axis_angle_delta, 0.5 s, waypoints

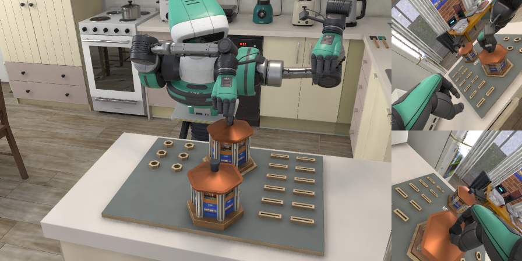R 485 212 184, 0 0 -100, 99 14 0, 7, tips 15 32 124, 15 63 125, 7 45 63, -10 43 56, -22 42 51. L 368 463 294, -1 1 -100, -96 27 1, 4, tips 15 -33 125, 16 -60 126, 6 -44 74, -10 -40 66, -22 -39 60. Base. Camera 1543 412 718, -85 -25 -47, -27 96 -3

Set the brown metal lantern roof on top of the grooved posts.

right position: -0.3 0.0 -0.5; rotation: 0.16 -0.99 -0.01 2.2; gripper: 0.0; thumb: 0.2 1.9 -0.7; index: 0.3 -1.9 -0.7; middle: 0.0 0.0 0.0; ring: 0.0 0.0 0.0; little: 0.0 0.0 0.0
left position: 0.0 0.0 0.0; rotation: 0.02 -0.45 -0.89 0.6; gripper: 0.5; thumb: 0.0 0.0 0.0; index: 0.0 0.0 0.0; middle: 0.0 0.0 -0.1; ring: 0.0 0.0 0.0; little: 0.0 0.0 0.0
base: 0.0 0.0 0.0
